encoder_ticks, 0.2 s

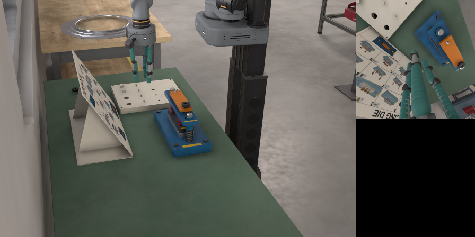R joints -92 62 51 65 -21 76 92, 462 392 203, -1 1 -100, -100 -10 1, 39. Torso joints 855. Base. Camera 643 1928 879, -18 -86 -48, -98 20 1
1006,2752,2625,2786,1811,2914,3100,39,855,0,0,2048

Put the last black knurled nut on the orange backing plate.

1075,2747,2616,2809,1815,2900,2882,39,855,0,0,2048
